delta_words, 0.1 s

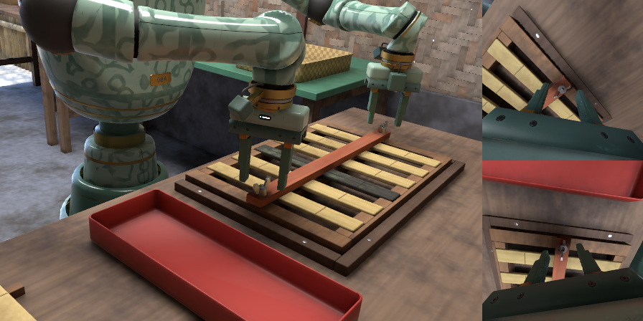R 57 319 670, 0 100 0, -94 0 34, 52. L 348 317 1013, -1 100 1, 100 1 -7, 52. Base. Camera 392, 3 40 92, 100 -7 0

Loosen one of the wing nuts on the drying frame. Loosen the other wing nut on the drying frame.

R down 11 L down 12 cw 3 B500500500
